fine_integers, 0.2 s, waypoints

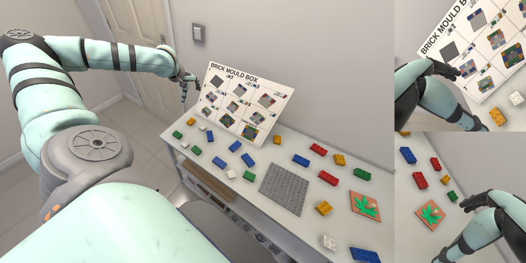R 453 -400 192, 0 0 -100, 96 29 0, 81, tips 13 -10 103, 20 89 104, 6 89 105. L 452 400 244, 0 0 -100, -100 0 0, 81, tips 13 10 103, 20 -89 104, 6 -89 105. Base. Head 39 49. Camera 84 49 632, 46 41 -79, 63 -78 -4
45304,-40029,19225,-18656,-25262,10,8060,1269,-1042,10328,1982,8894,10430,551,8942,10527,45226,40042,24377,22171,-22249,-57,8060,1276,1038,10330,1978,-8898,10428,555,-8948,10525,0,0,0,6801,8616

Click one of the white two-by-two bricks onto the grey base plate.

45382,-40030,17691,-18652,-25253,-5,8060,1259,-1023,10334,1984,8896,10429,553,8944,10527,45230,39980,22743,22167,-22251,-61,8060,1276,1032,10332,1981,-8902,10427,557,-8949,10526,-6,25,4,6783,8614
